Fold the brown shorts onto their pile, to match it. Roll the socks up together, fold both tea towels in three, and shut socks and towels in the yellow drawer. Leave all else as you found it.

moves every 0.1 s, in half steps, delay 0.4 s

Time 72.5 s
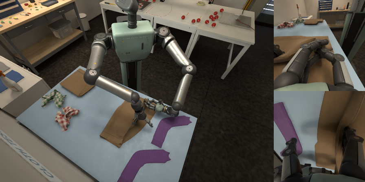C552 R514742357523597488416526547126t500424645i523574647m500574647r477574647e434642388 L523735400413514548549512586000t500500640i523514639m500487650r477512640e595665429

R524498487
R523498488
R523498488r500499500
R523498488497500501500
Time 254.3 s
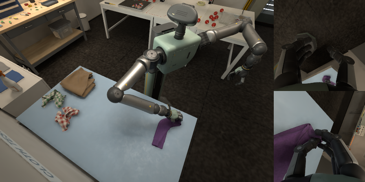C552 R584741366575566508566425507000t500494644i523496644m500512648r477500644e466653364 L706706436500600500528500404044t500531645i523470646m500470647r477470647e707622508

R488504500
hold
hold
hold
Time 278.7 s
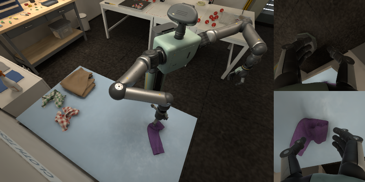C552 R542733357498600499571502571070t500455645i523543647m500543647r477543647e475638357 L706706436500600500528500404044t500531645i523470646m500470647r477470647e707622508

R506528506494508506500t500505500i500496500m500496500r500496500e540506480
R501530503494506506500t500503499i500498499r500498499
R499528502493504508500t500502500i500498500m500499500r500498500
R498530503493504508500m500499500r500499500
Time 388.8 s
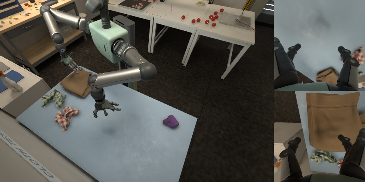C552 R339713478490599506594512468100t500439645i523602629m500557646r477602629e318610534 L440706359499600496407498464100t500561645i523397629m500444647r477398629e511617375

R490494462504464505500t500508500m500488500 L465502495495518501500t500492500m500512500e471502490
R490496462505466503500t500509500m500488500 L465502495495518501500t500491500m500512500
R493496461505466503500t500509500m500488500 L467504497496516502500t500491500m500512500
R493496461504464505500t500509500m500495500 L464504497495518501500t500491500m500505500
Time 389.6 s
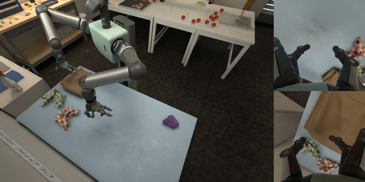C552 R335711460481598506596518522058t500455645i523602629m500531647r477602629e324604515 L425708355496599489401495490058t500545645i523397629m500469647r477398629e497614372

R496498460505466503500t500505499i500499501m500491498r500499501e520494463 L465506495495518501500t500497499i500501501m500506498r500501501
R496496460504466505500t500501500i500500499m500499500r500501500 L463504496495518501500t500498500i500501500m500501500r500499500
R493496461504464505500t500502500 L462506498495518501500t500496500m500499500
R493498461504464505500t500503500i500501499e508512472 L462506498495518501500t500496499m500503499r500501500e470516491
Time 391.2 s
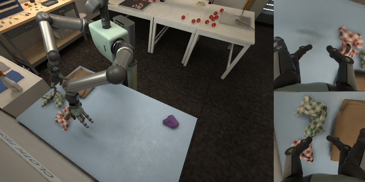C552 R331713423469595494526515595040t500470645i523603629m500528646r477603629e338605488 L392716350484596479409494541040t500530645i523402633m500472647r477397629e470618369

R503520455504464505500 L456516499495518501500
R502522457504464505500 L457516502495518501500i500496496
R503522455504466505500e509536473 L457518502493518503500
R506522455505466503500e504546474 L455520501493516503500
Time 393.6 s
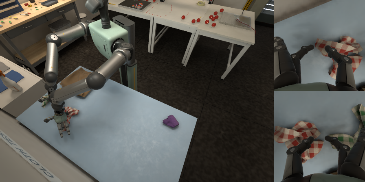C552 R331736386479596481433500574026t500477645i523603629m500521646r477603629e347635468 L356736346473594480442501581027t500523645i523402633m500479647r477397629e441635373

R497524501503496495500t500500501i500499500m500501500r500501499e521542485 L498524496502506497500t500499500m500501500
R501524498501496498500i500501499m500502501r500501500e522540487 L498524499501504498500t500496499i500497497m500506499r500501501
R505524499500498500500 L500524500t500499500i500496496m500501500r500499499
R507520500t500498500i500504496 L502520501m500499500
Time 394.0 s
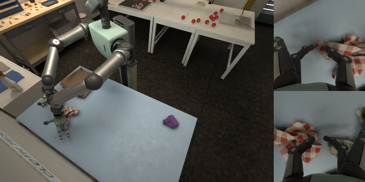C552 R328742385485598484429500570018t500481644i523602630m500517646r477601630e350642466 L355742345475596484448501585023t500522644i523402633m500482646r477398630e438638375

R507514500i500503497m500501500 L500514500i500496496
R503506502i500503497 L499508502r500498498
hold
R501498505
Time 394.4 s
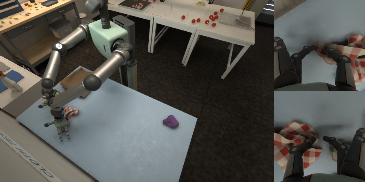C552 R329747383486598485428500569020t500480645i523601631m500518647r477603629e353649464 L355747344476596486450500586020t500521645i523401633m500483646r477399631e435642376

hold
Li500496496
hold
hold
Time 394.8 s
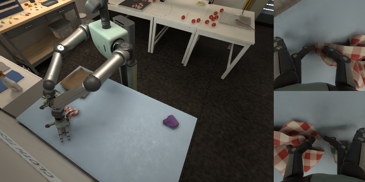C552 R330748383486598485428500569021t500479645i523600631m500519646r477602629e354649463 L355749344476596485450500586023t500521645i523402633m500481646r477399631e435643376

R500498507
Li500496496
hold
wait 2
R501500505 L501500503i500496496
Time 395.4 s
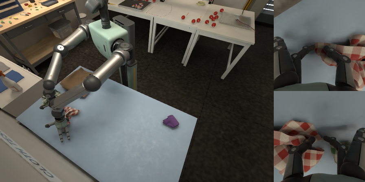C552 R329748383486598485428500569021t500479645i523600631m500519646r477602629e354649464 L355749344476596485449500586023t500521645i523402633m500481646r477399631e435643376

L501502503
R501500505 L501502503
R500500504 L499502502
R501502503 L499502502i500496496
L501504503
R501500505
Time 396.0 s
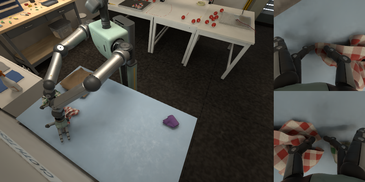C552 R330749383486598485428500569021t500479645i523600631m500519646r477602629e354649464 L355749344476596485449500586023t500521645i523402633m500481646r477399631e435643376

R501500505
R500502504 Li500496496
hold
hold
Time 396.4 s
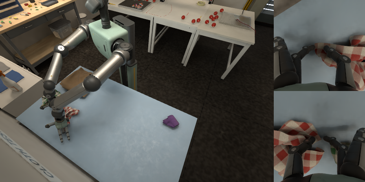C552 R330749383486598485428500569021t500479645i523600631m500519646r477602629e354650463 L354749344476596486449500586023t500521645i523403634m500481646r477399631e434644377

Rt500502500i500502498m500498500 Lt500499500i500495495m500502500r500498498
Rt500504500m500496500 Lt500496500m500504500
Rm500496500
Rt500504500m500495500 Lm500504500
Rt500504500i500503497m500495500 Lt500496500m500504500
Rt500504500m500495500 Lt500496500m500504500
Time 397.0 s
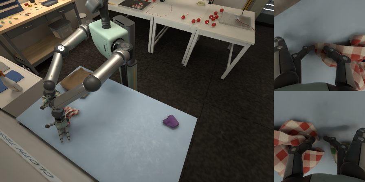C552 R330749383486598484428500569020t500480645i523600632m500518646r477602629e355650463 L354750344476596486450500586022t500520644i523403634m500481646r477399631e434644377

Rt500504500m500495500 Lm500504500
Rt500504500m500495500 Lt500496500m500504500
Rt500504500m500495500 Lt500496500m500504500
R500502504t500504500m500495500 Lt500496500m500504500
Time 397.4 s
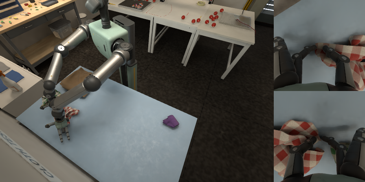C552 R329749383486598484428500569009t500485645i523599632m500512646r477602629e355650463 L354749344475596486450500586013t500517645i523402634m500486646r477400631e434644377

Rt500504500m500495500 Lt500496500m500505500
Rt500504501m500495500 L502506501t500496500m500505500
Rt500505500m500494499 Lt500496500m500505500
Rt500502499m500495498 L503504502t500496500m500505500
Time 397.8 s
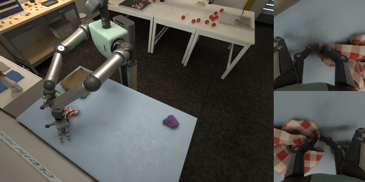C552 R329749383486598484428500569001t500488645i523599633m500507647r477602629e355651463 L354749344475596486450500586005t500514645i523402634m500491646r477400631e434644377

Rt500508496i500502498m500487494r500498501 Lt500495500m500506500
Rt500513494i500499501m500480490r500495504 Lt500496498m500506497r500498498
Rt500515493i500496503m500477488r500494505 Lt500490496i500498498m500514493r500501500
Ri500494504r500494505 Lt500485493i500501501m500522488r500504503
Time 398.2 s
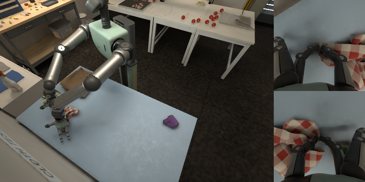C552 R329749383486598484428500569000t500489645i523598633m500506648r477601631e355651463 L354749344475596485449500586001t500512646i523402634m500494648r477400631e434644377

Ri500494504r500494505 Li500504503m500523488r500506504
R501502505i500493504r500493505 Lt500485493i500505503r500505504
Ri500493504r500493505 Li500505504r500503502
Ri500493504r500493504 Li500507504
Ri500493504r500494504 L504504500i500507504r500501500
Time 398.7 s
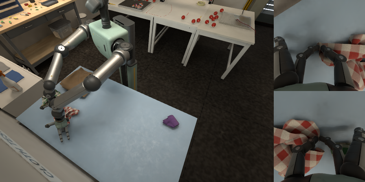C552 R329749383486598484428501569000t500489645i523592637m500505647r477595636e355651463 L354749344475596485450500586000t500512645i523405635m500494647r477407637e434644377

Ri500493504r500495503 Li500505503r500503502
R501504505i500493503r500495503 Li500506503r500505503
Rr500498501 Li500506503r500505503
Rr500498501 Lr500503501
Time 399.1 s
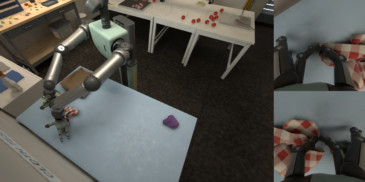C552 R329749383486598484428500569000t500489645i523584642m500505647r477587641e355650463 L354749344475596486450500586000t500512645i523414641m500494647r477411640e434644377

R501502505 Li500504502r500502501
L502506501i500503501r500503501
R501504505r500499500 Lr500504502
L503504502
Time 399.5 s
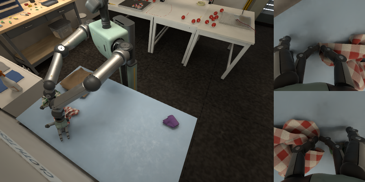C552 R329749383486598484428501569000t500489645i523578645m500505647r477583643e355650463 L354749344475596485450500586000t500512645i523419644m500494647r477416643e434644377

Rr500498501 Lr500504502
Rr500497501 Lr500503501
hold
Rr500497501 Lr500503501
Rr500497501
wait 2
Rr500498501
hold
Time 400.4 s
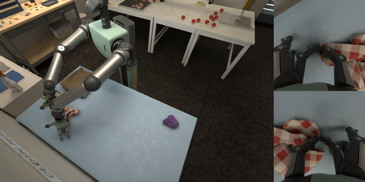C552 R329749383486598484428500569000t500489645i523577645m500505647r477580644e355650463 L354749344476596485450500586000t500512645i523422645m500494647r477420644e434644377

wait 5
R501490505 L503492502
R502476504 L503478502
R503458502t500513494m500480490 L503460502t500487494m500520490
R505448503t500509497m500486494r500499501 L506446501t500491497i500501500m500514494
R504444505499502502500t500508497m500488495 L506442501498500503500t500492497i500499500m500512495
R504444505498504503500i500501500r500501500 L509444501496498507500r500499500
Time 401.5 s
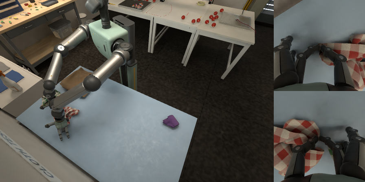C552 R330746383486598485428500569000t500489645i523577645m500505647r477578645e354649463 L355747344476596485450501586000t500512645i523422645m500494647r477422645e435642376

R507446504495504504500i500502499 L509448501495496509500i500498499r500498499
R507448504495504504500r500502499 L510446499494496510500
R507448504495506504500 L512446500494496510500i500499499
R507448504497506505500i500501500 L513446501494496510500
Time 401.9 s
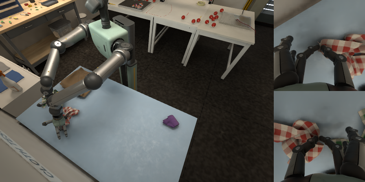C552 R330736383484597484429500570000t500489646i523578645m500506648r477578645e351640465 L356736344473595484449500586001t500512646i523421645m500494648r477422645e440635374

R506446506497506505500 L514448499492496509500
R508448507495504504500 L517448499493496508500
R508448507495504504500 L519448500495496509500
R508448507497506505500 L519448500494496510500
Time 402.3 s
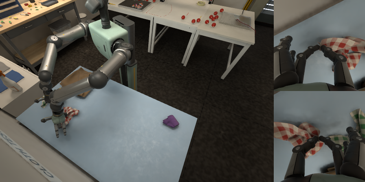C552 R332723383479596481432499573000t500489646i523580644m500506648r477580644e348632468 L358723343466591478446500584001t500512646i523420644m500494648r477420644e450628371

R510448506497506505500 L520448498494496510500
R510448506495504504500 L522448499494496510500
R509450508495504504500 L523448500494496510500
R510450511495506504500 L523450500493498508500
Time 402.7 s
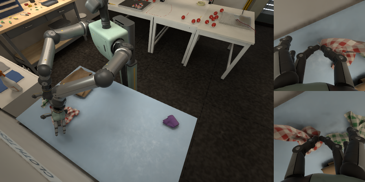C552 R333714383476595480434499575000t500489646i523580644m500506648r477580644e347625470 L361714342461588473444501583001t500512646i523420644m500494648r477420644e459623369

R510448511496506507500 L524450498493498508500
R509452508497504505500 L524452498494496510500
R510462506496504502500e512472503 L522462499495496509500
R506474506e512474503 L516474500497498505500
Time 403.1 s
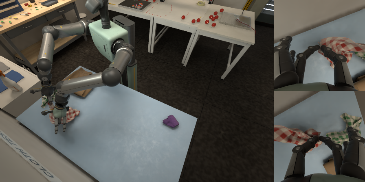C552 R335702384472593477437500578000t500489646i523580644m500506648r477580644e347618473 L366703341456583468442500581001t500512646i523420644m500494648r477420644e469620368

R501486505499502502500 L508486502
L501494503
hold
hold
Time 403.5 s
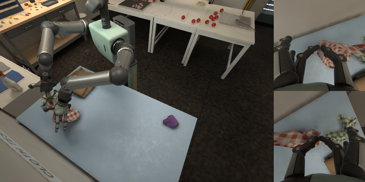C552 R337694385468592476439500580000t500489646i523580644m500506648r477580644e349611474 L371695341451579463440500580001t500512646i523420644m500494648r477420644e478618368

hold
hold
hold
hold
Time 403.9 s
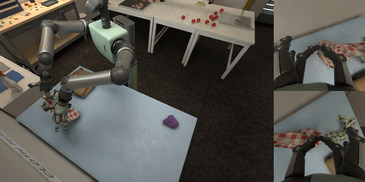C552 R337694385468592476440500580000t500489646i523580644m500506648r477580644e349611474 L371694340451579463440500580001t500512646i523420644m500494648r477420644e478618368

hold
hold
hold
hold
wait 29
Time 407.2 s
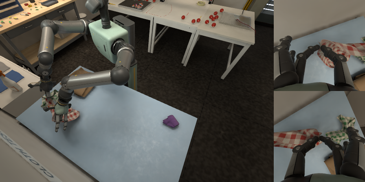C552 R337694385468592476440500580000t500489645i523580644m500506648r477580644e349611474 L371694340451579463440500580001t500512646i523420644m500494648r477420644e478618368

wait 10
R500484504 L501482503496500502500
R500468504499498502500 L501466503495498504500
R500450504 L501452505495498509500e510482506
R498442503499498502500 L500442504492498509500e512480507
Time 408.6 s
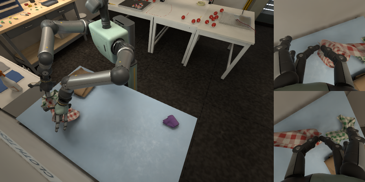C552 R337694385468592476440500580000t500489645i523580644m500506648r477580644e349611474 L371694340451579463440500580001t500512646i523420644m500494648r477420644e478618368

R496438502 L498438503492498509500
R495442501497498501500e517470506 L495442504492498509500
R492444502e521464508 L495444504492498509500
R491444504499498502500e520470505 L495446504493498508500
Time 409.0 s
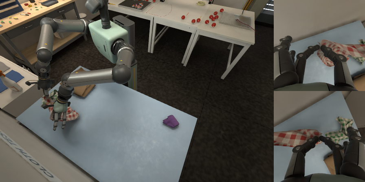C552 R336685385467591475439500579000t500489645i523580644m500506648r477580644e350606476 L371685340448575459439500579001t500512645i523420644m500494648r477420644e481615369

R489444503499498502500 L492444505492498509500
R489446503499498502500 L492446505492498509500
R486448503499498502500 L492448505492498509500
R486450503499498502500 L491450507492498509500
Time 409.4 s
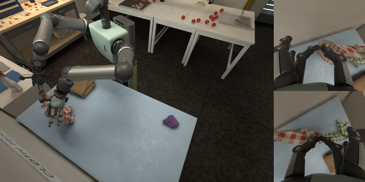C552 R335672385467590473438500578000t500489645i523580644m500506648r477580644e354598478 L370673340444569455438500578001t500512645i523420644m500494648r477420644e484612371

R484452504499498502500 L489452507495498509500
R481454505499498502500 L485452510496498507500
R474454508497496501500 L478454510495496504500
R469456509497496501500 L471456513495496504500
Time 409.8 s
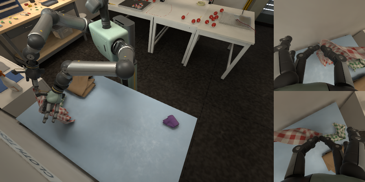C552 R332661385466590472436500577000t500489645i523580644m500506648r477580644e356594479 L368662341440562450436500577001t500512645i523420644m500494648r477420644e485609372

R461458511499498502500 L467458515495496504500
R459458510498498503500 L465458516495496504500e464474513
R459458510498496503500 L463458515495498504500e460472516
R458462512 L462462517497498505500
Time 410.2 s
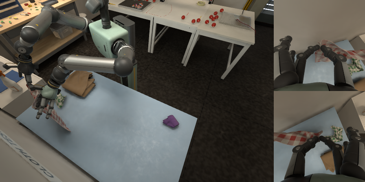C552 R325651385466589470434500575000t500489645i523580644m500506648r477580644e357591481 L362651342438557446434500576001t500512645i523420644m500494648r477420644e481605373

R465470512499498502500 L468470514497496505500
R476480509 L477480512
R487488506 L489488507
L499494506499500502500
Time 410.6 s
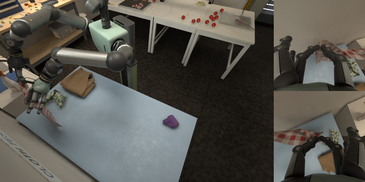C552 R316642387465588469433500574000t500489645i523580644m500506648r477580644e358590482 L354643345437554444433500574001t500512645i523420644m500494648r477420644e473600376

hold
hold
hold
R499500506
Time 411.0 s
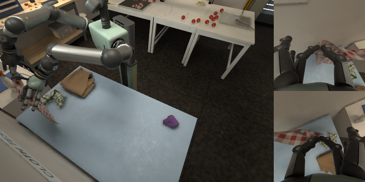C552 R313640387465588468432500574000t500489645i523580644m500506648r477580644e359590482 L352641346438553442432500573001t500512645i523420644m500494648r477420644e470598378

hold
hold
L501498503
hold
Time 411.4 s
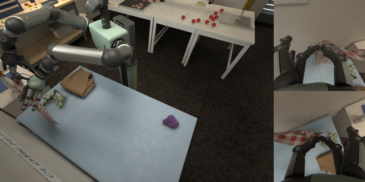C552 R313640387465588469432499574000t500489645i523580644m500506648r477580644e359590482 L352641346437553442432500573001t500512645i523420644m500494648r477420644e470598377

hold
hold
hold
hold
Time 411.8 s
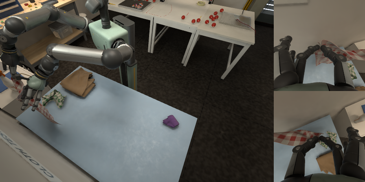C552 R313640387465588469432499574000t500489645i523580644m500506648r477580644e358590482 L352641346437553442432500573001t500512645i523420644m500494648r477420644e470598377

hold
hold
B497502501
B491505504
B483509508
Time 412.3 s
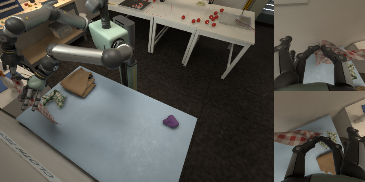C552 R313640387465588469432499574000t500489645i523580644m500506648r477580644e358590482 L352641346437553442432500573001t500512645i523420644m500494648r477420644e470598377

B475513512
B466518516
B459521519
B454524522
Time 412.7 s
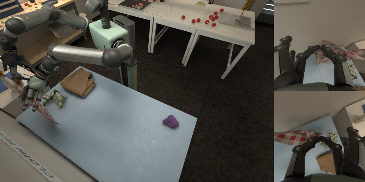C552 R316641387466588468432500573000t500489645i523580644m500506648r477580644e363590482 L355642345438553442432500573001t500512645i523420644m500494648r477420644e476598379

B449526525
B444528527
B442529528
B439531529
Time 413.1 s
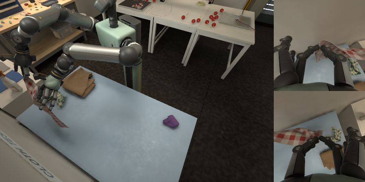C552 R344640385467588466427499569000t500489645i523580644m500506648r477580644e383590482 L386641346441552438427500569001t500512645i523420644m500494648r477420644e502598386

B439531529
B439531529
B441530528
R495502504 B442529527
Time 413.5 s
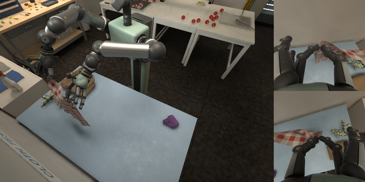C552 R382640384470588464422499563000t500489645i523580644m500506648r477580644e412590485 L427641349447553434422500562000t500512645i523420644m500494648r477420644e539598399

B446527526
B452525524
B458522521
B464518517
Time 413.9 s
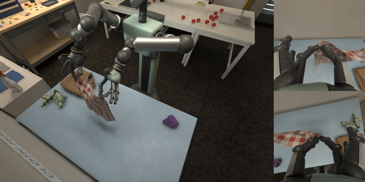C552 R421641387473588461417499556000t500489645i523580644m500506648r477580644e442590490 L468641356453553429417500555000t500512645i523420644m500494648r477420644e575598415

B471515513
B479511510
B488506506
hold
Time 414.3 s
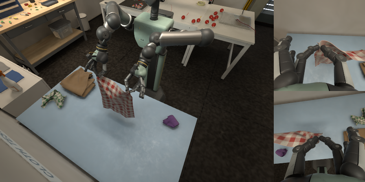C552 R447640391475588460414499551000t500489645i523580644m500506648r477580644e464590495 L496641363457552427414499550000t500512645i523420644m500494648r477420644e601598429

hold
hold
hold
R507494509498498499500
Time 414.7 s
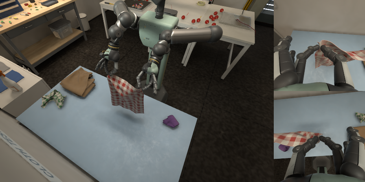C552 R459640394477588459413499548000t500489645i523580644m500506648r477580644e471590497 L508641367459552425412500548000t500512645i523420644m500494648r477420644e609599434

hold
R500498507500500500500
R496500502
hold
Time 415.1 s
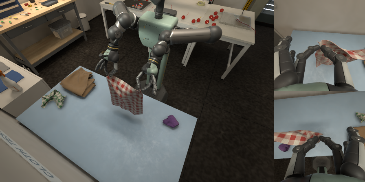C552 R457641393477588459412500548000t500489645i523580644m500506648r477580644e470590498 L507641366459553426412500548000t500512645i523420644m500494648r477420644e610598434

hold
hold
hold
hold
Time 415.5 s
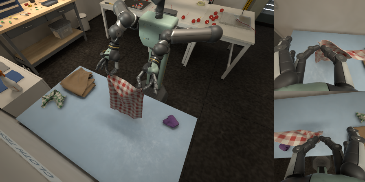C552 R458640393477588459412500548000t500489645i523580644m500506648r477580644e470590497 L508641366459553425412500548000t500512645i523420644m500494648r477420644e609598434

hold
hold
hold
hold
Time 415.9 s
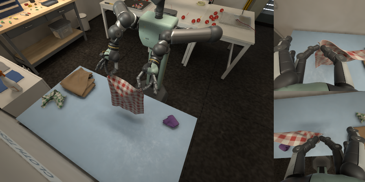C552 R458640393477588459412500548000t500489645i523580644m500506648r477580644e470590497 L508641366459553426412500548000t500512645i523420644m500494648r477420644e610598434

hold
hold
hold
hold
